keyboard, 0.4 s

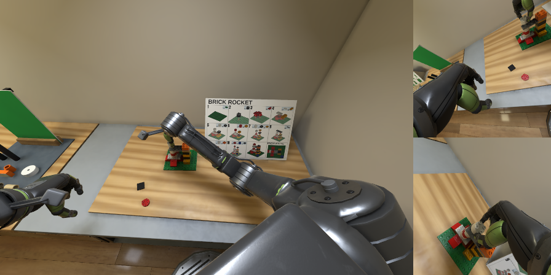R -160 513 467, 0 100 5, -41 -4 91, 15, tips 16 26 124, 15 67 125, 7 45 62, -11 43 56, -22 42 51. L -355 421 164, 1 100 0, 27 0 -96, 28, tips 15 -17 124, 15 -77 125, 6 -44 74, -10 -40 66, -22 -39 60. Base. Head -31 46. Camera 663, 0 72 69, 100 0 0

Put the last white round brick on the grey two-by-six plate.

R> d1 f9 e2 x15 L> x1
